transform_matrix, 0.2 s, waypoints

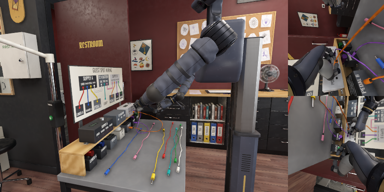R 398 -388 91, 61 -41 -68, 61 79 7, 8, tips 18 30 106, 18 64 108, 7 43 74, -10 40 66, -21 39 60. L 561 -207 124, 72 -12 -69, 2 99 -16, 3, tips 18 -34 106, 19 -58 108, 6 -45 63, -10 -43 56, -22 -41 51. Base. Camera 194 898 435, 25 -96 -16, -97 -25 -3
right matrix: -0.509 0.608 0.609 0.398 0.457 0.790 -0.408 -0.388 -0.730 0.071 -0.680 0.091; gripper: 0.008; thumb: 0.018 0.030 0.106; index: 0.018 0.064 0.108; middle: 0.007 0.043 0.074; ring: -0.010 0.040 0.066; little: -0.021 0.039 0.060
left matrix: -0.697 0.017 0.717 0.561 -0.101 0.987 -0.122 -0.207 -0.710 -0.158 -0.687 0.124; gripper: 0.003; thumb: 0.018 -0.034 0.106; index: 0.019 -0.058 0.108; middle: 0.006 -0.045 0.063; ring: -0.010 -0.043 0.056; little: -0.022 -0.041 0.051
base: 0.000 0.000 0.000

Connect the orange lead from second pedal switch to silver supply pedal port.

right matrix: -0.510 0.603 0.614 0.399 0.452 0.795 -0.405 -0.387 -0.731 0.071 -0.678 0.092; gripper: 0.009; index: 0.017 0.064 0.108
left matrix: -0.697 0.017 0.717 0.567 -0.187 0.961 -0.204 -0.205 -0.693 -0.276 -0.666 0.123; gripper: 0.001; thumb: 0.020 -0.058 0.091; index: 0.023 -0.035 0.091; ring: -0.010 -0.043 0.055; little: -0.021 -0.041 0.051
